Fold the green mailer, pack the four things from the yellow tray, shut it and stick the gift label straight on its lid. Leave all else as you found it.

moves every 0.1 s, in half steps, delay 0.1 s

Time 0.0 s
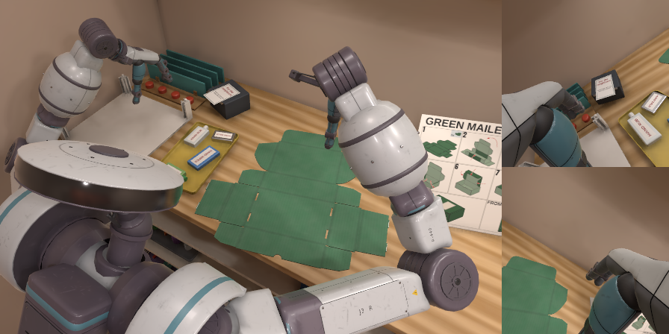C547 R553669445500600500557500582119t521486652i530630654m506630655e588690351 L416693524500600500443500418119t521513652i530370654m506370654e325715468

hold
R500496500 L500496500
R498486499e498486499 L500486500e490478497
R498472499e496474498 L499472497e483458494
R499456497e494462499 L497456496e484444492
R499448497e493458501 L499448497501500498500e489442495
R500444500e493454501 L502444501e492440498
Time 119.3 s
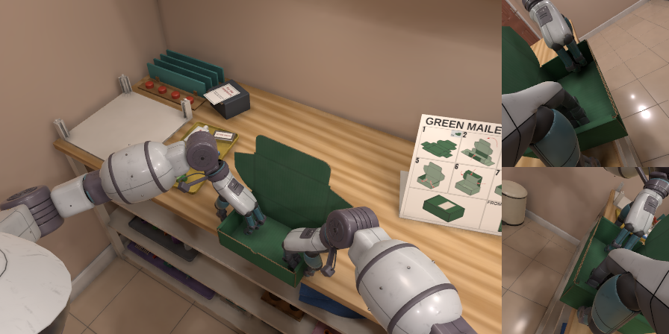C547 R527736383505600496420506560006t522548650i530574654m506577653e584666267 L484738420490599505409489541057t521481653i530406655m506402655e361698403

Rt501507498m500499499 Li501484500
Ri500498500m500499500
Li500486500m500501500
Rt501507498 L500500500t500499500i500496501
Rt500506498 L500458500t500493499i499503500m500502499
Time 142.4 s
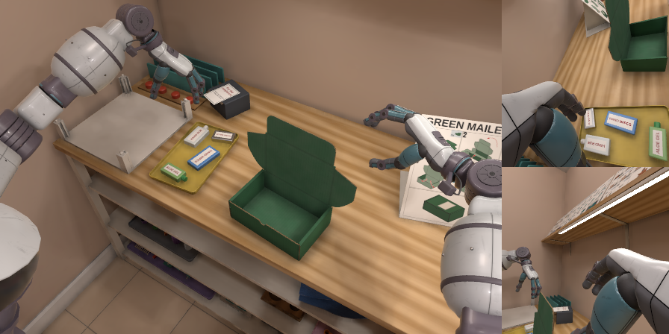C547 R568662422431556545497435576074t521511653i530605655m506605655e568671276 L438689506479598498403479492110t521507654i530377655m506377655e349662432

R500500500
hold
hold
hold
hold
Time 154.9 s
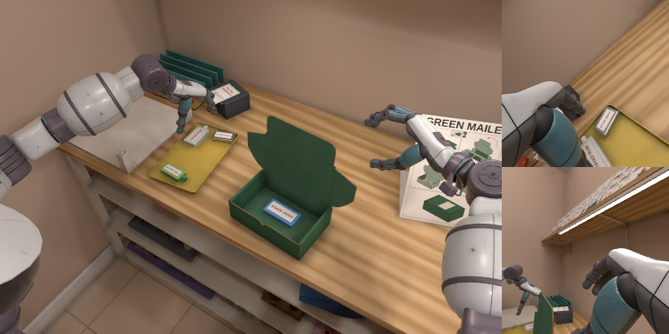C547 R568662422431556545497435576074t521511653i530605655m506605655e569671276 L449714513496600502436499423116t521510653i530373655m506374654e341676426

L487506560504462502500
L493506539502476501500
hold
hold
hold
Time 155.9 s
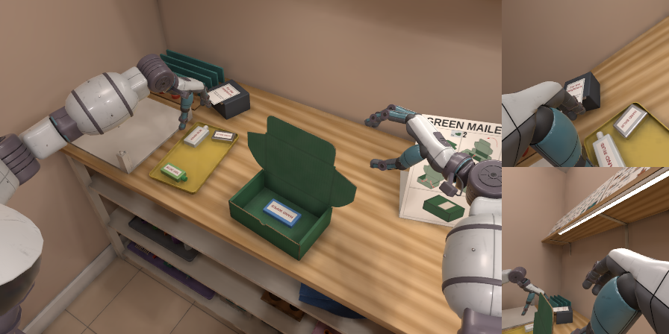C547 R568662422430556545497435576074t521511653i530605655m506605655e569671276 L446722518497600502447500415112t521507654i530374655m506375654e343678425

L487580481496504494500t500499500i499500500m500501500
L492562489t500494501i500502501m500503500
L496544494t500501500i500499500m499500500
L495522491
L489510481t500498500i500502500m500501500e478496494
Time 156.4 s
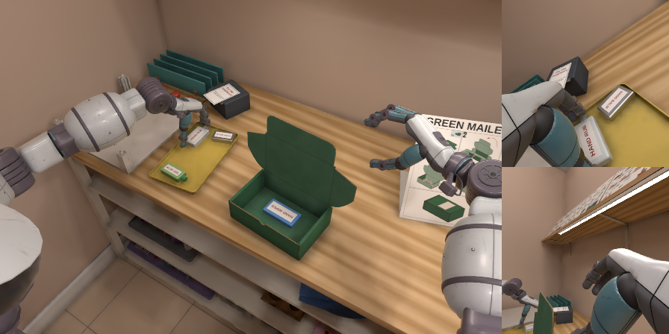C547 R568662422430556545497435576074t521511653i530605655m506605655e569671276 L444736514500600501446500416111t521507654i530375655m505377655e339684422

L484500477t500490502i500506501m500504500
L484500477t500489502i500506501m500505500
L485502475t500506499i500494498m500497500
L487500481i500490497
L495490493t500509498i500490496
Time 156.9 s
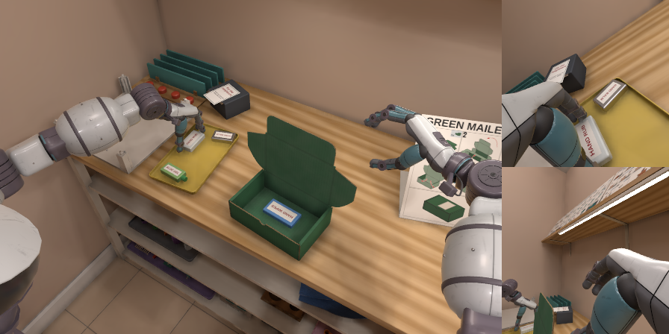C547 R568662422430556545497435576074t521511653i530605655m506605655e568671276 L440736509500600501446501416106t521505654i530380656m506377655e332682420

L505478507t500505499i501489496m500497500
L515462520t500503499i501492497
L518458527i500495499
L513470519i500498499
hold
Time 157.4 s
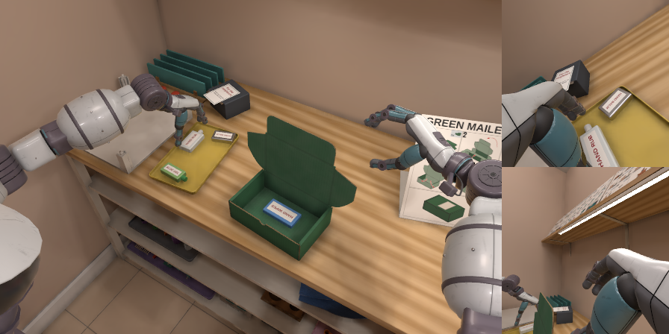C547 R568662422430556545497435576074t521511653i530605655m506605655e568671276 L443728513500600500446500416115t521510653i530374655m506374655e337680422

hold
hold
L500498500
hold
hold
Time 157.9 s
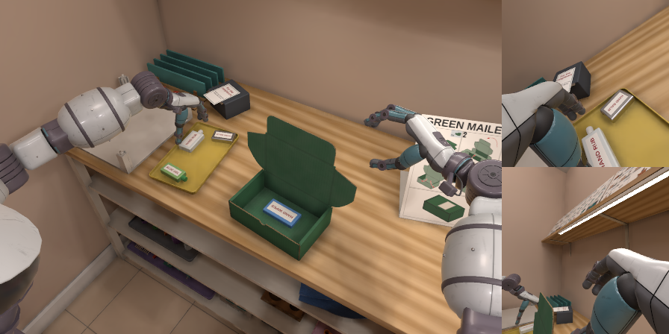C547 R568662422430556545497435576074t521511653i530605655m506605655e568671276 L443728513500600500446500416115t521510653i530374654m506374655e337680422

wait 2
L500522500503498504500
L499546497506496510500
L500558496
L501548498
L500530500
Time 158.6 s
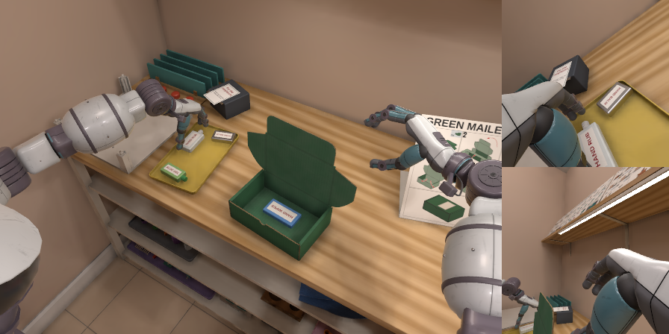C547 R568662422430556545497435576074t521511653i530605655m506605655e569671276 L443737513495600503447500415115t521510653i530374654m506374655e338684421

hold
hold
Lt500497500i500503500m500501500
Lt500493500i500506500m500505500
Lt500491500i500509500m500508500
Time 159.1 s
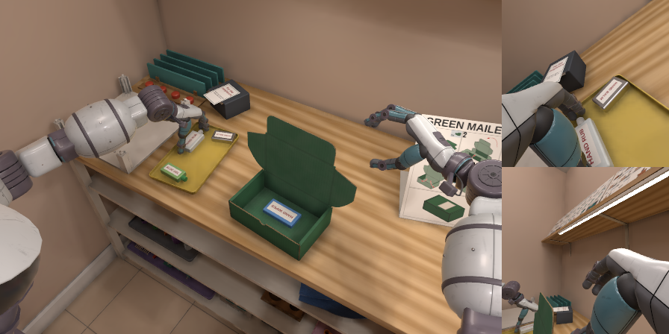C547 R568662422430556545497435576074t521511653i530605655m506605655e568671276 L443739513495600503447500415109t521506653i530378654m506376655e338685421

Lt500494500i500505500m500510500
Lt500501500i500501500m500505500
Lm500505500
Lt500491501i500505501m501500500
Lt500484501i500509501m500501500
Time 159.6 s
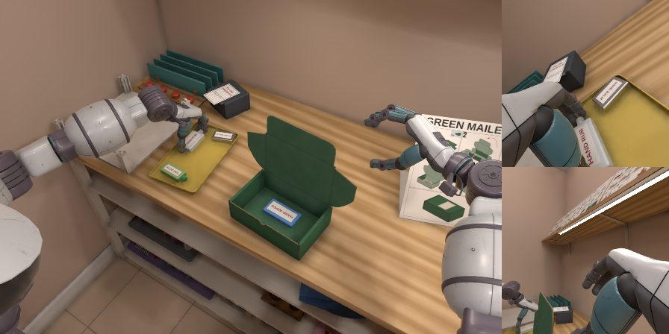C547 R568662422430556545497435576074t521511653i530605655m506605655e569671276 L443739513495600503447500415100t522504653i530382655m506384655e338685421

Lt500480501i500511501m500503500
Lt500483501m500505500
Li499512501
Lt501484501
hold
hold
hold
L498500499
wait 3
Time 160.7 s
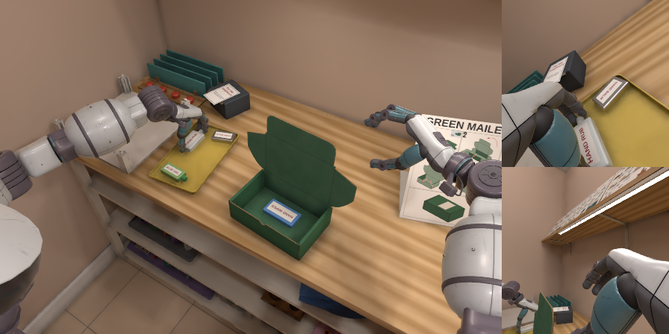C547 R568662422430556545497435576074t521511653i530605655m506605655e569671276 L443739513495600503447501415097t521500653i530382654m505384655e338685421

L500466500e494480508
L500430500
L500398500
L502400492500502500500
L507416481500512500500
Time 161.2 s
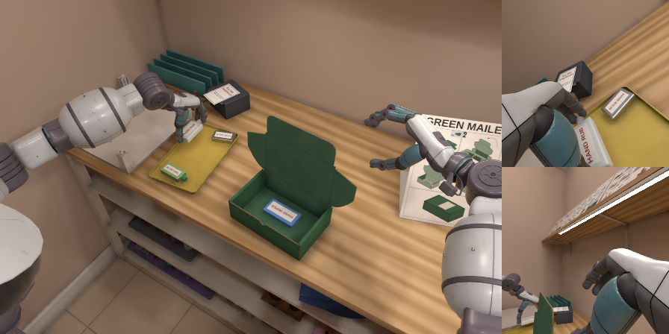C547 R568662422430556545497435576074t521511653i530605655m506605655e569671276 L443722512496600504447501415097t521500653i530382654m505384655e336678423

L513444468499524502500
L517472455499534502500
L521484448498540499500
L520492443498542499500
L521492441498540499500e484490497
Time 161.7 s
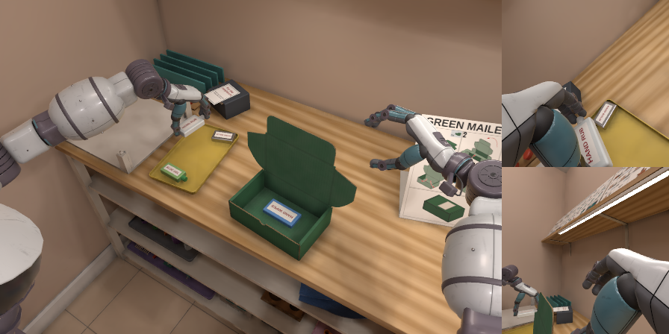C547 R568662422430556545497435576074t521511653i530605655m506605655e569671276 L447714501496600505425500434097t521500653i530382654m505384655e332675423

L523494442498540499500
L523494442498542499500t502484501i498512501
L521496441498542499500
L521494441498542499500
L523494442498542499500
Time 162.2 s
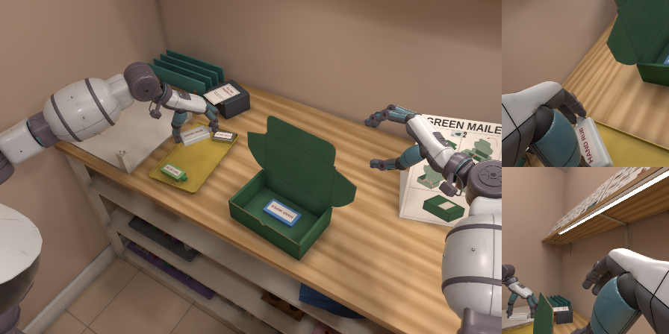C547 R568662422430556545497435576074t521511653i530605655m506605655e568671276 L453712486498600506407501464097t522501653i530382654m505384655e330674422

L523494442498542499500
L523496442498540499500
L523496442499540502500
L526496441499542502500
L529494439498542499500
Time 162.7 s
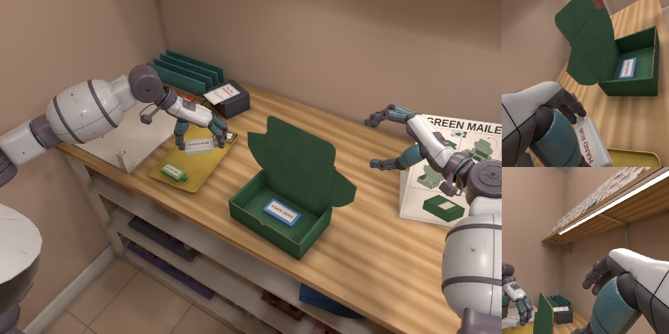C547 R568662422430556545497435576074t521511653i530605655m506605655e568671276 L458710471500600507400500500097t522501653i530382654m505384655e333675423

L540496435498538499500e529506509
L551500431497534501500
L567502425497530501500
L577504422497528501500
L583504420500526500500t500484501m501504500
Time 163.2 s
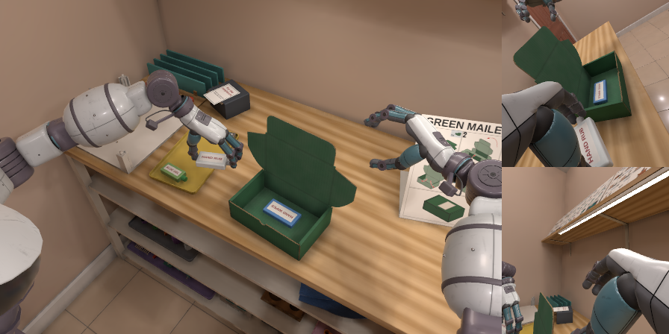C547 R568662422430556545497435576074t521511653i530605655m506605655e569671276 L472710453502600505404500529097t522501653i530382654m505384655e344679425

L584504418500526500500
L584504418500526500500e579514507
L584504421498526499500e582512506
L584504421498526499500e585512503
L583506420498526499500e587514499
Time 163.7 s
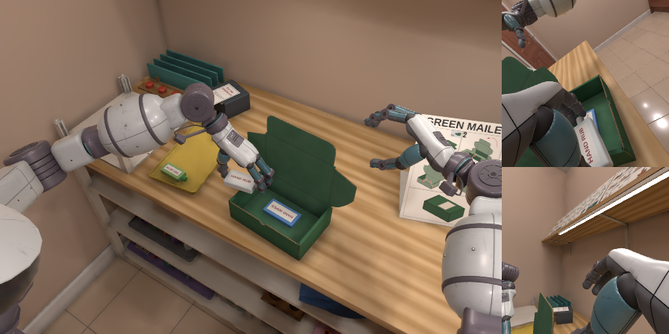C547 R568662422430556545497435576074t521511653i530605655m506605655e569671276 L494712433503600505414500550097t522501653i530382654m505384655e364683427

L575516427500524500500
L562532439500522500500
L538564463
L517590484
L501600498t499484501i499512501
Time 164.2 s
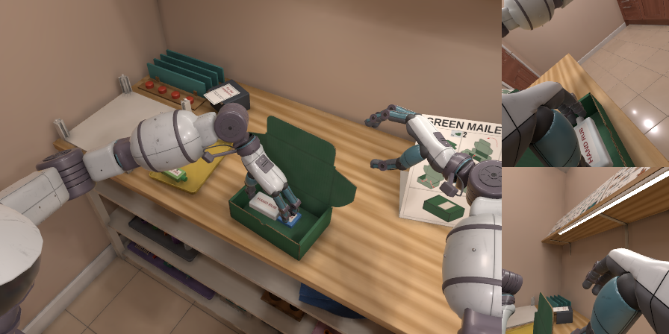C547 R568662422430556545497435576074t521511653i530605655m506605655e569671276 L507724420503600504422500563097t522501653i530382654m505384655e378690423

L499588502
L499568502
L501548498
L501524498e496504498
hold
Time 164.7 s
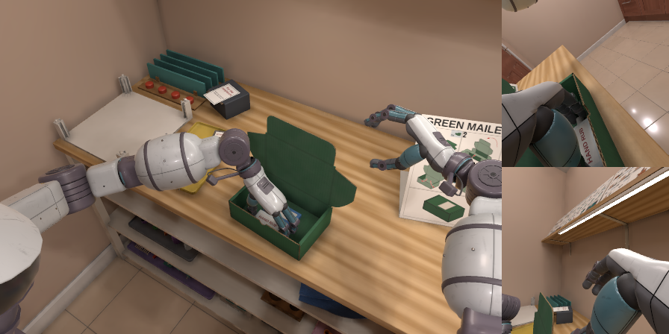C547 R568662422430556545497435576074t521511653i530605655m506605655e569671276 L507739420504600504422501562097t521501653i530382654m505384655e377696420

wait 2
Lt501488501i499509501m501503500
Lt500496500i500503500m500501500
Lt500501500i500499500m500499500
hold
Li500499500m500499500
Lt500501500m500499500
Lt500503500i500497500m500497500
Lt500507500i500497501m501492500
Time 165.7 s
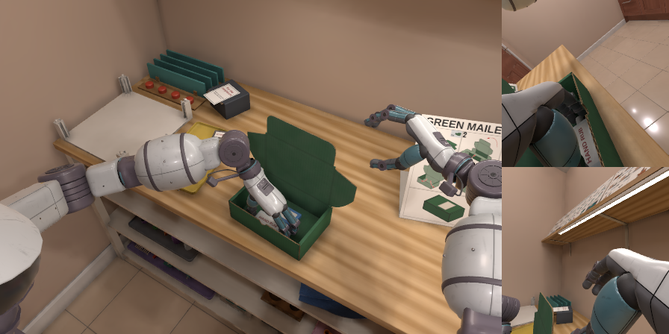C547 R568662422430556545497435576074t521511653i530605655m506605655e569671276 L507739420504600504422501562103t520504653i530379654m505381654e377696420

Lt501505500i500495500
Li500498500m501496500
L500492500
L500454500
L500412500
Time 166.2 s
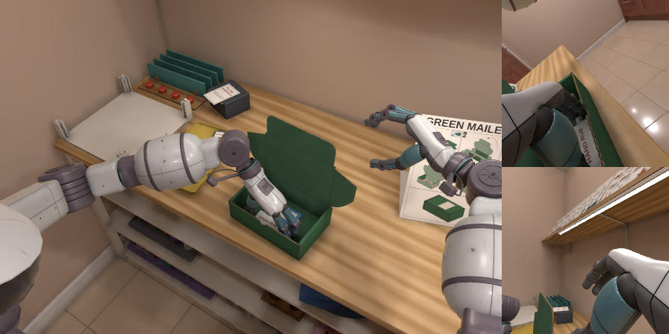C547 R568662422430556545497435576074t521511653i530605655m506605655e569671276 L507737420504600504422501562114t521509653i530375654m506375655e377695421

L496388503
L488396506
L466424524500500500500
L440458542503500499500t500499500i500501500m500501500e447472514
L417488558503500499500e422480509
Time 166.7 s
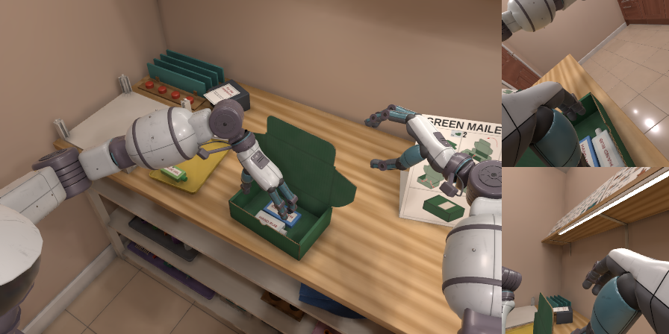C547 R568662422430556545497435576074t521511653i530605655m506605655e569671276 L501715424504600505422500562113t521509653i530375654m506375655e372686426

L407496564504500497500e412484502
L405504565e410488497
L405502565504498497500i500501500m500501500e413484496
L405502565
L405502565503498499500t500499500m500501500
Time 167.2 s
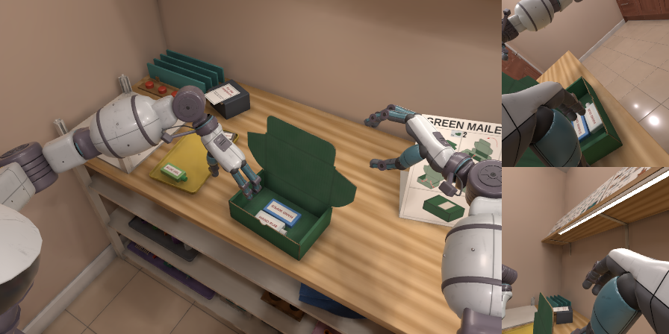C547 R568663422431556545497435576074t521511653i530605655m506605655e569671276 L477715441507599508421501562111t521508653i530377654m506376654e350682425

L405500568504498497500
L405504565m500501500
L404502567503498499500e431474487
L406502566504498500500i500501500e434472486
L405502568505498498500e436472485
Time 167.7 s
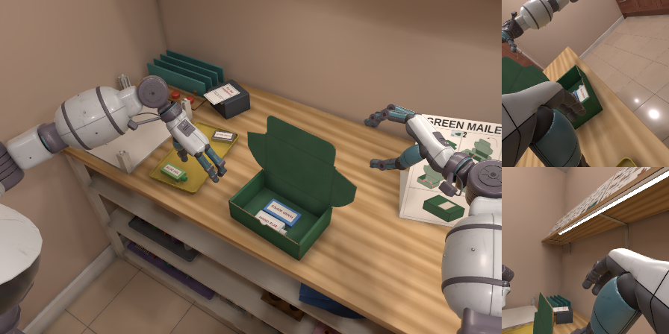C547 R568662422431556545497435576074t521511653i530605655m506605655e568671276 L450715460509599512420500560109t521507653i530378654m506377654e331677422

L405504565m500501500e442480483
L404502567504500497500e445476485
L412500560
L443500539503498499500
L480502515
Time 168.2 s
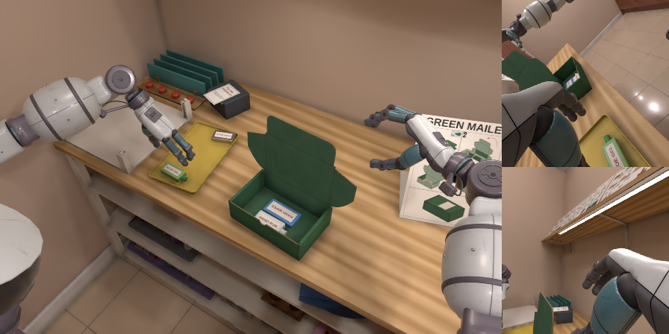C547 R568662422431556545497435576074t521511653i530605655m506605655e569671276 L431715473512598514420501560108t521507653i530378654m506378654e318672418

hold
L503500499
hold
hold
L501542498499502502500
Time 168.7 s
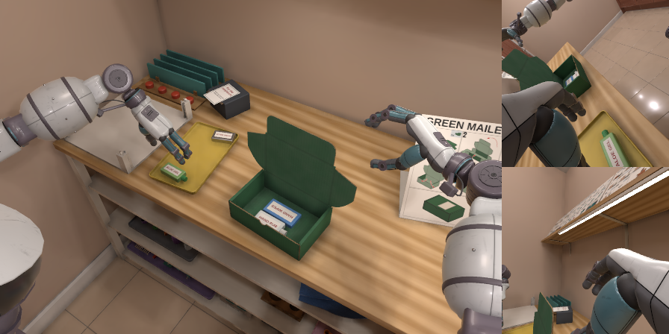C547 R568662422430556545497435576074t521511653i530605655m506605655e569671276 L431715473511598514420501560108t521507653i530378654m506378654e318671418

L501584498501504503500
L501600498
L501582503
L501566498
L499552497e505512498
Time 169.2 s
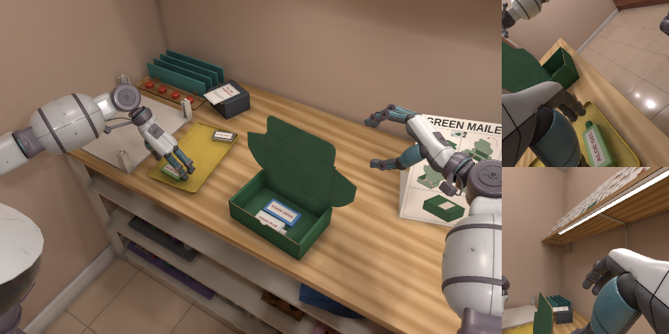C547 R568662422430556545497435576074t521511653i530605655m506605655e569671276 L431735473511598514421500561108t521507653i530378654m506378654e320679416

L500530500
L500512500500502500500t501497501
Li500504500m500504500
Li500508500m500507500
Li500510500m500509500
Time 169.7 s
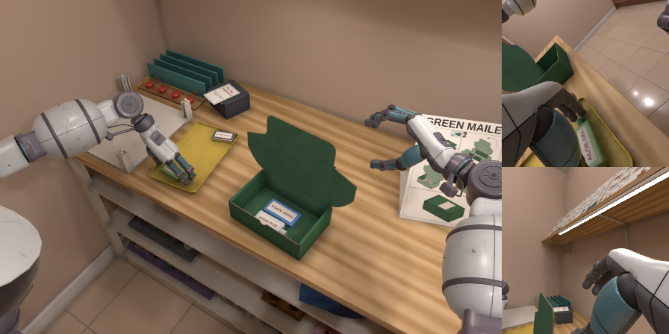C547 R568662422430556545497435576074t521511653i530605655m506605655e569671276 L431738473509598515421498562106t520509653i530383654m506382654e321679416

Li500501500m500505500
Lm500505500
Lm500505500
Lt501494501i500505500m500501500
Lt501491502i500508501
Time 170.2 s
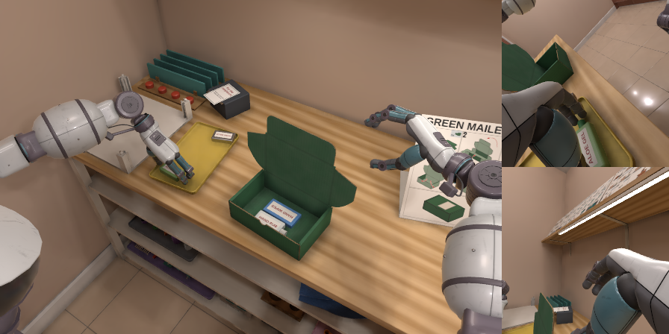C547 R568662422430556545497435576074t521511653i530605655m506605655e569671276 L431738473509598515421498562101t520508653i530385654m506390654e321679416

hold
Li500503500
hold
hold
hold
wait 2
